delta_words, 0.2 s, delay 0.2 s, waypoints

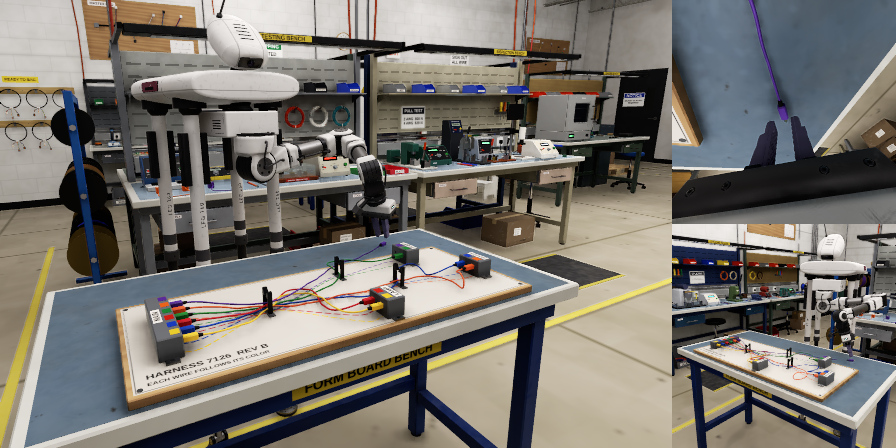R 146 392 1388, 20 94 27, -82 1 58, 21. Base. Camera 437, 0 25 97, 100 1 0

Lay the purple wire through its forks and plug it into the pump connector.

R down 4 tipaway 0 B500500500
